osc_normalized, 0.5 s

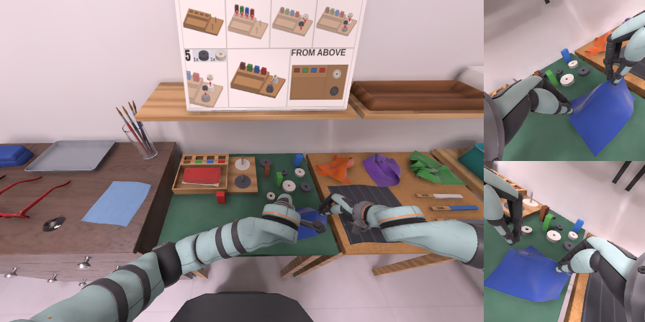R 399 -260 72, 0 34 -94, 100 0 0, 0, tips 13 38 105, 13 49 106, 6 37 54. L 399 -158 72, -1 -38 -93, -100 0 1, 0, tips 11 -35 106, 14 -43 105, 5 -37 55. Base. Head 0 37. Camera 178 -2 567, 67 0 -75, 0 -100 0

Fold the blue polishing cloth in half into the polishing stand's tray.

[0.042, 0.071, 0.130, 0.000, 0.000, 0.000, 1.00, -0.001, 0.007, -0.006, 0.000, 0.000, 0.000, 0.000, 0.000, 0.000, 0.041, 0.067, 0.134, 0.000, 0.000, 0.000, 0.99, 0.004, -0.028, -0.007, 0.006, 0.020, -0.002, 0.000, 0.002, 0.007, 0.000, 0.000, 0.000, 0.000, 0.000]
